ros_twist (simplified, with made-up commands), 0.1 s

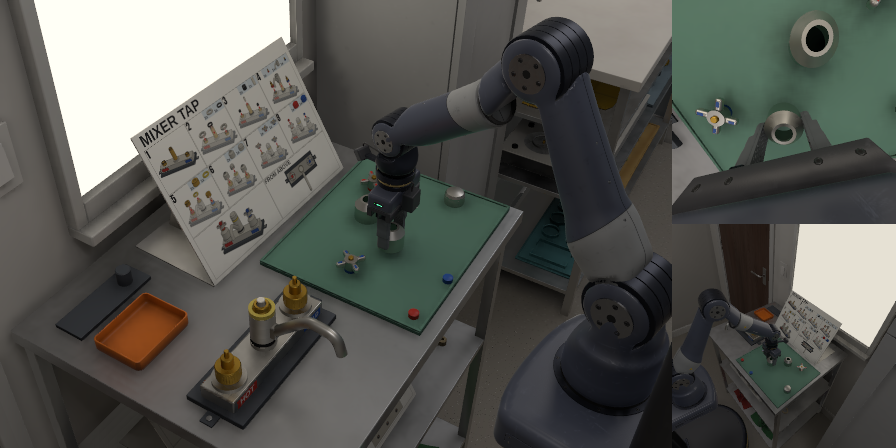R 509 -32 896, 0 0 -100, 14 -99 0, 49. Base. Camera -145 928 1917, 48 -59 -65, -77 -64 1

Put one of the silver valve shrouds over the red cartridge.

twist: {linear: {x: -0.008, y: 0.204, z: 0.127}, angular: {x: 0.00, y: 0.00, z: 0.00}}
gripper: {position: 0.037}
cmd_vel: {linear: {x: 0.000, y: 0.000}, angular: {z: 0.00}}
